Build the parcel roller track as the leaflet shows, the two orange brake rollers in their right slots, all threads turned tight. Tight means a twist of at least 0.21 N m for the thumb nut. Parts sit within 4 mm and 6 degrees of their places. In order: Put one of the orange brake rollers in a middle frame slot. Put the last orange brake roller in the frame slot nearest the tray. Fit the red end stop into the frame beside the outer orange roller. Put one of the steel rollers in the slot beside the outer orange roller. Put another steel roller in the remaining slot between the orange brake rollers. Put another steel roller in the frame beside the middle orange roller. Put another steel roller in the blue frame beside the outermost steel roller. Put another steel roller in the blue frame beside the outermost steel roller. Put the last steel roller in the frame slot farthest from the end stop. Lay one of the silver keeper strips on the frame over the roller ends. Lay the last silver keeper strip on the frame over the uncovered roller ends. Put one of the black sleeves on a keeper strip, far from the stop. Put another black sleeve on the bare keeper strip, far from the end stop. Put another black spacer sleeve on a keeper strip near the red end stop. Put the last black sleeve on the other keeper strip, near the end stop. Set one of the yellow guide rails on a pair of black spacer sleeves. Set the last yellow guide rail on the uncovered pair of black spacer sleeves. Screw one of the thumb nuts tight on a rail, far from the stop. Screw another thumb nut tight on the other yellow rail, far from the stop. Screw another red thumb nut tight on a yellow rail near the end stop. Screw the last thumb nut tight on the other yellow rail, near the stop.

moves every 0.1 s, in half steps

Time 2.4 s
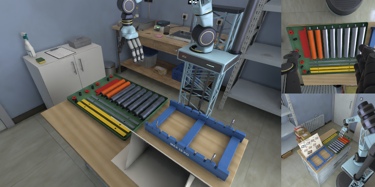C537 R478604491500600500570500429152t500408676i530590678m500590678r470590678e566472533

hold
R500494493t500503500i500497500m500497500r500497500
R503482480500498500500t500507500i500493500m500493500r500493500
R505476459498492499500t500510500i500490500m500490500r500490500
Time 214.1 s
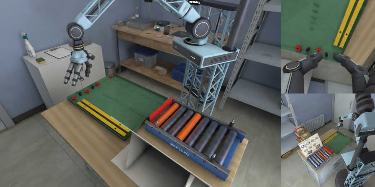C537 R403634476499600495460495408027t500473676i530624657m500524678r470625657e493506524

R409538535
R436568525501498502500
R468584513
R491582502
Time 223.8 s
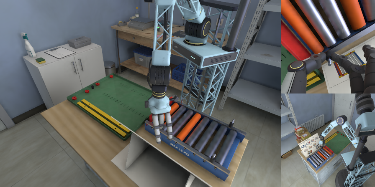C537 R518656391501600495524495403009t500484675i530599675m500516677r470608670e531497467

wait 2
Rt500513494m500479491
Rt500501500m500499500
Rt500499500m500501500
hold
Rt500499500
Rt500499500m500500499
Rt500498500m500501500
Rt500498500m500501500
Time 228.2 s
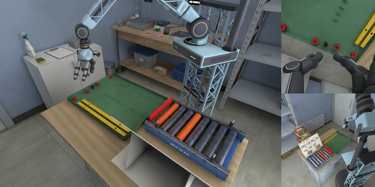C537 R406642501499600495474495404027t500474676i530623659m500524677r470625657e492505539

R499576504
R502560499
R503538497
R502514499500500500500
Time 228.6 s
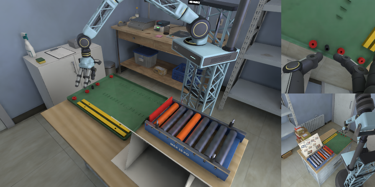C537 R405657502499600495473495404027t500474676i530623659m500524677r470625657e488512538

hold
hold
hold
R500516500
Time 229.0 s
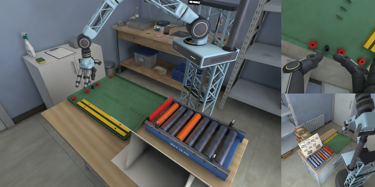C537 R405658502499600495473495404027t500474676i530623659m500524677r470625657e488512538

R500530500
R500538500
R500536500
R500534500
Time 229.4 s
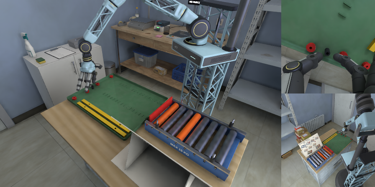C537 R406666502499600495473495404027t500474676i530623659m500524677r470625657e485517538

R500530500
R500526500
R502522500
R502514500
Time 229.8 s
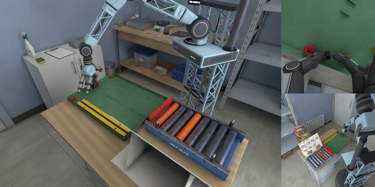C537 R406671502499600495473495404027t500474676i530623659m500524677r470625657e483521537

R500504500
hold
Rt500501500i500502498
Rt500504500m500496500
hold
Rt500504501m500496501
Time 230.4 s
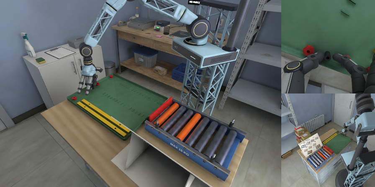C537 R406671502499600495473495404024t500475675i530622659m500522677r470625657e483521537

Rt500504501m500496501
Rt500504500m500496500
Rt500506500m500495500
Rt500503500m500498500
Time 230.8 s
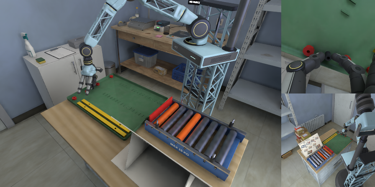C537 R406671502499600495473495404015t500480676i530622659m500518678r470625657e483521537

Rt500510496i500501499m500484494r500498502
Rt500519491i500497502m500469484r500495505
Rt500527486i500494505m500459476r500492507
Ri500492506r500492507
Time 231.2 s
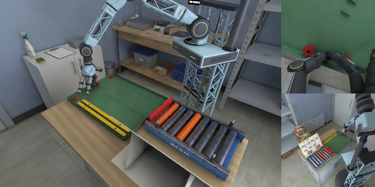C537 R406671502499600495473495404010t500483675i530616664m500516678r470620661e483521537

Rt500526487i500494504m500460477r500492506
Ri500496503r500492506
Ri500499500r500493505
R500496500i500501499r500493505
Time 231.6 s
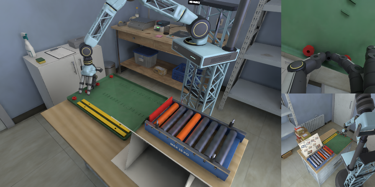C537 R406671502499600495473495404010t500483675i530608671m500516678r470611668e483521537

R500478500r500496503
R500456500i500495503r500498501
R500430500
R502410500
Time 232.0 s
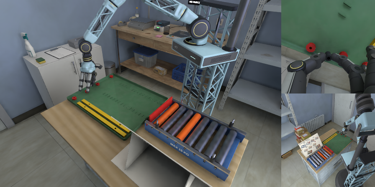C537 R406665502499600495473495404010t500483675i530606671m500516678r470605672e486515538

R504390499
R516382494
R546396481
R581422467
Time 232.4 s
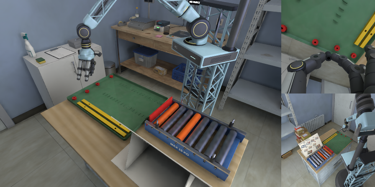C537 R410639500498600495473494404010t500483675i530603673m500516678r470602674e496499539

R606458457
R618486451i500498501m500459476r500506496e556440483
R622500450
R624500451
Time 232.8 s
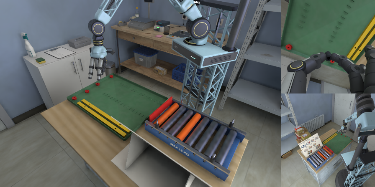C537 R434634490498600495473495404010t500483675i530602674m500516677r470602674e510485534

R624500451
R624500451
R622500450
R622498450
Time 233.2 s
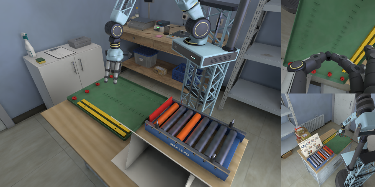C537 R461634480498600495473495404010t500483675i530601674m500516677r470603674e522475527

R622498450
R621500452
R622500450
R622500450
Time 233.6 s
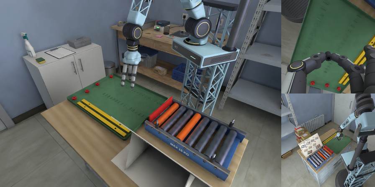C537 R488634469498600495473495404010t500483675i530601674m500516677r470603674e534468519

R622500450
R622500450
R619500452
R617500453
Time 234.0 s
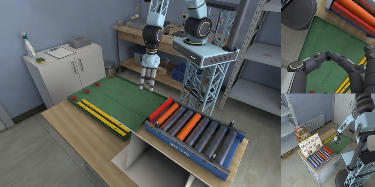C537 R515634458498600495473495404010t500483675i530601674m500516677r470603674e547464510

R612500456
R608498457e543492476
R606500457
R603500458
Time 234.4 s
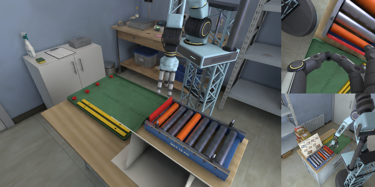C537 R539634449498600495473495404010t500483675i530601674m500516677r470603674e558462503

R601502459e529500474
R592506463e523504473
R573514471e521508464
R551526480e512512460
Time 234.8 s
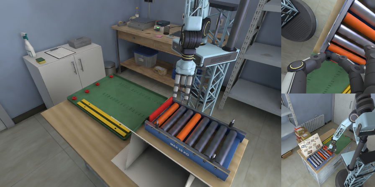C537 R557635442498600495473495404010t500483675i530601674m500516677r470603674e565463496

R528528488e502514466
Re498508483
R500502500
hold
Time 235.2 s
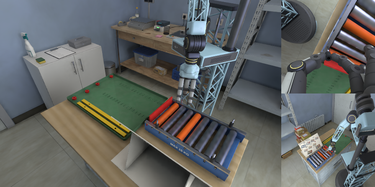C537 R562639439498600495473495404010t500483675i530601674m500516677r470603674e566464491

hold
R500500500
hold
R500504500496500501500
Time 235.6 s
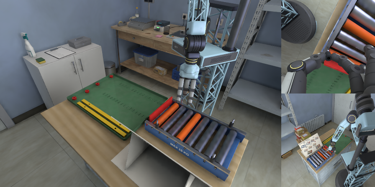C537 R562639439499600495473495404010t500483675i530601674m500516677r470603674e566464491

R500510500494500500500
R498512501
R493512502
R491512502
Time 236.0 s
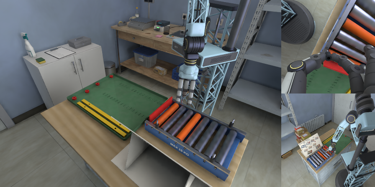C537 R561641439499600493473492404010t500483675i530601674m500516677r470603674e566465489

R493512502
R498510501
R500506500
hold
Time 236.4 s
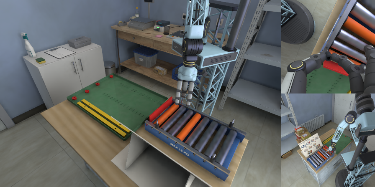C537 R561643439499600492473492404010t500483675i530601674m500516677r470603674e565467487

hold
R500512500
R502522500
R502524500
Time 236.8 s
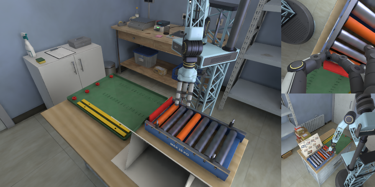C537 R561646439499600493473492404010t500483675i530601674m500516677r470603674e565468484

R500520502
R500512502
R500504500
hold
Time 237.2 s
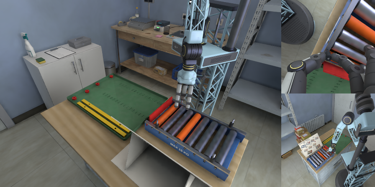C537 R561649439499600493473492404010t500483675i530601674m500516677r470603674e565470481

hold
R500514500
R500528500
R500534498
